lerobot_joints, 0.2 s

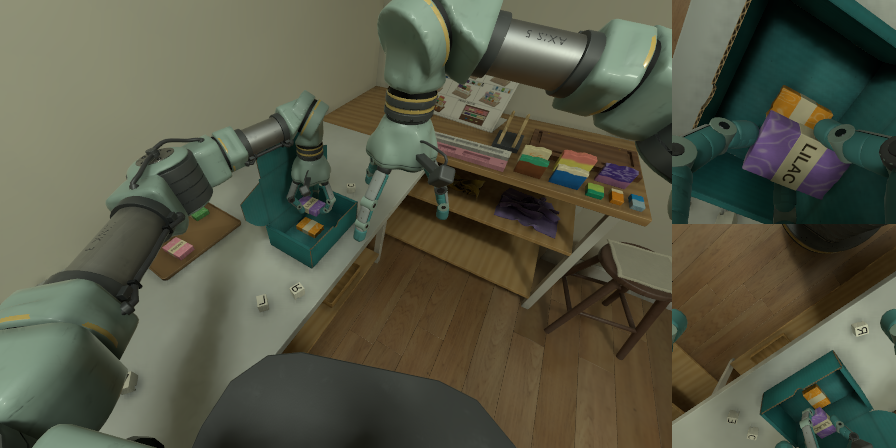R joints 108 14 -84 94 -114 122 131, 452 -7 1082, 0 0 -100, 0 100 0, 142, tips 0 -82 147, 71 41 147, -71 41 147. L joints 84 23 -78 63 -139 117 127, 625 177 906, 0 0 -100, -60 80 0, 47, tips 0 33 146, 25 -14 146, -28 -15 146. Torso joints 334. Base. Camera 107 16 1372, 70 14 -70, 19 -98 0
{"right_j1.pos": 107.8, "right_j2.pos": 13.9, "right_j3.pos": -84.3, "right_j4.pos": 94.5, "right_j5.pos": -113.8, "right_j6.pos": 121.7, "right_j7.pos": 131.0, "right_grip.pos": 100, "right_thumb_x.pos": 0.0, "right_thumb_y.pos": -81.8, "right_thumb_z.pos": 146.7, "right_index_x.pos": 70.7, "right_index_y.pos": 40.8, "right_index_z.pos": 146.7, "right_middle_x.pos": -70.7, "right_middle_y.pos": 40.8, "right_middle_z.pos": 146.7, "left_j1.pos": 83.6, "left_j2.pos": 22.5, "left_j3.pos": -78.4, "left_j4.pos": 63.0, "left_j5.pos": -139.0, "left_j6.pos": 117.1, "left_j7.pos": 126.7, "left_grip.pos": 33, "left_thumb_x.pos": 0.0, "left_thumb_y.pos": 32.8, "left_thumb_z.pos": 146.4, "left_index_x.pos": 25.5, "left_index_y.pos": -14.0, "left_index_z.pos": 145.7, "left_middle_x.pos": -28.0, "left_middle_y.pos": -15.3, "left_middle_z.pos": 146.1, "t1.pos": 334.2, "forward.pos": 0.0, "left.pos": 0.0, "turn_left.pos": 0.0}

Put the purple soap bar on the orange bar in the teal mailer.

{"right_j1.pos": 107.8, "right_j2.pos": 13.9, "right_j3.pos": -84.3, "right_j4.pos": 94.5, "right_j5.pos": -113.8, "right_j6.pos": 121.7, "right_j7.pos": 131.1, "right_grip.pos": 100, "right_thumb_x.pos": 0.0, "right_thumb_y.pos": -81.8, "right_thumb_z.pos": 146.7, "right_index_x.pos": 70.7, "right_index_y.pos": 40.8, "right_index_z.pos": 146.8, "right_middle_x.pos": -70.7, "right_middle_y.pos": 40.8, "right_middle_z.pos": 146.8, "left_j1.pos": 79.1, "left_j2.pos": 22.3, "left_j3.pos": -77.7, "left_j4.pos": 60.7, "left_j5.pos": -139.7, "left_j6.pos": 112.2, "left_j7.pos": 127.0, "left_grip.pos": 22, "left_thumb_x.pos": -1.0, "left_thumb_y.pos": 22.4, "left_thumb_z.pos": 143.2, "left_index_x.pos": 23.0, "left_index_y.pos": -11.4, "left_index_z.pos": 144.7, "left_middle_x.pos": -17.0, "left_middle_y.pos": -3.3, "left_middle_z.pos": 141.1, "t1.pos": 334.2, "forward.pos": 0.0, "left.pos": 0.0, "turn_left.pos": 0.0}
